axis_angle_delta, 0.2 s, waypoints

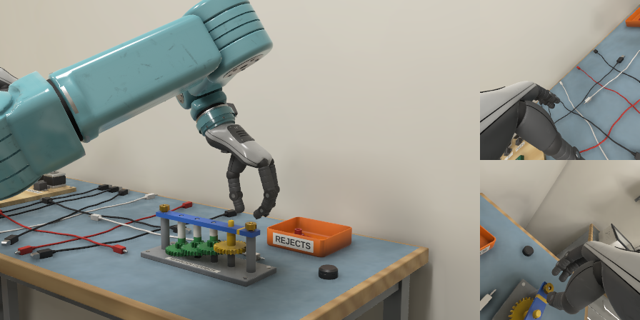R 535 -241 118, 1 1 -100, -4 -100 -1, 27, tips 12 27 123, 25 69 125, 6 69 125. L 460 293 205, 0 0 -100, -100 0 0, 96, tips 15 12 123, 21 -106 124, 4 -106 125. Base. Camera -269 -860 375, 77 61 -17, 62 -78 -1

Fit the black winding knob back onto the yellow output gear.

right position: 0.9 -1.3 0.8; rotation: 0.00 0.00 1.00 16.5; gripper: 4.3; thumb: 0.3 -0.9 0.1; index: -0.1 0.7 0.1; middle: 0.1 0.7 0.0
left position: 0.0 0.0 0.0
base: 0.0 0.0 0.0
